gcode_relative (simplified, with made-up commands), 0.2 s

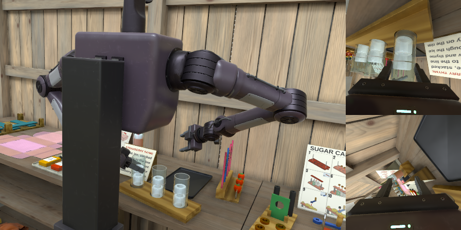R 484 9 201, 37 79 -50, -51 -28 -81, 62. L 289 114 113, 65 -57 -50, 66 75 0, 59. Base. Camera -614 -506 570, 87 46 -19, 48 -88 7

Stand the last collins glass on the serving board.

T2 G91 G1 X-0.5 Y0.4 Z-8.4 A0.0 B0.0 C0.0 S47.4
